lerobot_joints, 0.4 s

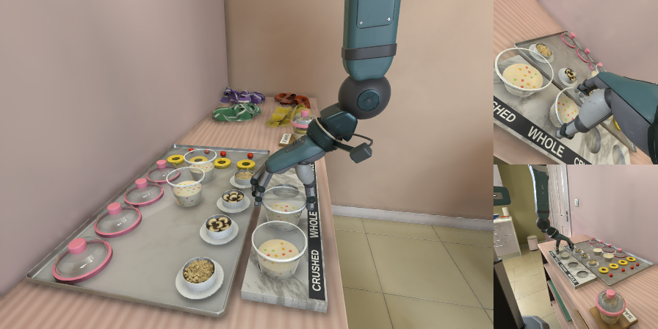R joints -62 73 113 -43 0, 258 405 71, 0 0 -100, 47 88 0, 85, tips 15 -2 125, 21 99 126, 4 97 126. Torso joints 939. Base. Camera -125 596 375, 85 -25 -46, -30 -95 -2
{"j1.pos": -62.0, "j2.pos": 73.1, "j3.pos": 112.7, "j4.pos": -42.8, "j5.pos": 0.0, "grip.pos": 89, "thumb_x.pos": 15.2, "thumb_y.pos": -1.7, "thumb_z.pos": 124.9, "index_x.pos": 21.0, "index_y.pos": 99.1, "index_z.pos": 125.9, "middle_x.pos": 3.7, "middle_y.pos": 97.4, "middle_z.pos": 125.5, "t1.pos": 939.5, "forward.pos": 0.0, "left.pos": 0.0, "turn_left.pos": 0.0}

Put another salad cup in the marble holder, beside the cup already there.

{"j1.pos": -61.9, "j2.pos": 73.1, "j3.pos": 112.7, "j4.pos": -42.9, "j5.pos": 0.0, "grip.pos": 99, "thumb_x.pos": 15.2, "thumb_y.pos": -8.3, "thumb_z.pos": 123.8, "index_x.pos": 21.0, "index_y.pos": 102.3, "index_z.pos": 124.8, "middle_x.pos": 3.7, "middle_y.pos": 104.0, "middle_z.pos": 125.5, "t1.pos": 939.5, "forward.pos": 0.0, "left.pos": 0.0, "turn_left.pos": 0.0}
